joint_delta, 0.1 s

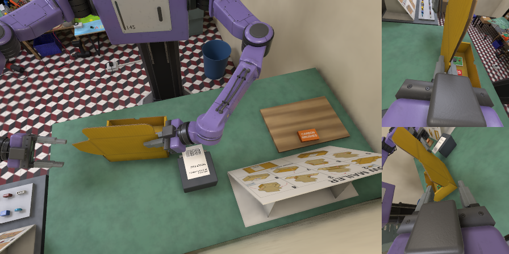R joints 100 45 56 51 30 -100 -40, 618 -265 168, -1 91 -42, 84 -23 -50, 62. L joints 88 33 81 71 -5 -64 -66, 595 10 157, -6 -90 -42, -100 6 0, 9. Torso joints 697. Camera 873 140 779, -46 1 -89, 6 100 -2

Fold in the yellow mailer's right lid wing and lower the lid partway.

R442452494418541473573500 L500500500500500500500491
